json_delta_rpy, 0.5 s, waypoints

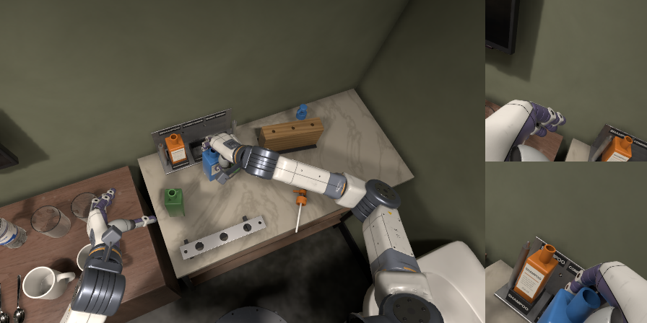R 625 -68 172, 16 24 -96, 96 18 20, 45, tips 16 17 124, 21 77 125, 4 77 125, -12 77 122, -28 74 109. L 513 174 316, 43 -66 -62, -82 -58 5, 96, tips 15 12 123, 21 -106 124, 4 -106 125, -13 -107 122, -28 -104 102. Camera 219 86 1055, 37 -24 -90, -39 -92 8

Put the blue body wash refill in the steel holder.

{"right": {"position": {"x": 109.6, "y": -70.9, "z": -4.1}, "rotation": {"roll": 0.1, "pitch": -0.6, "yaw": -10.6}, "grip": 0.32, "thumb": {"thumb_x": 1.0, "thumb_y": 28.2, "thumb_z": -7.3}, "index": {"index_x": -0.3, "index_y": -16.1, "index_z": -3.0}, "middle": {"middle_x": 0.2, "middle_y": -7.9, "middle_z": -2.1}, "ring": {"ring_x": 0.4, "ring_y": -3.1, "ring_z": -0.7}, "little": {"little_x": 0.0, "little_y": -0.2, "little_z": 0.0}}, "left": {"position": {"x": -0.5, "y": 0.3, "z": 0.2}}}
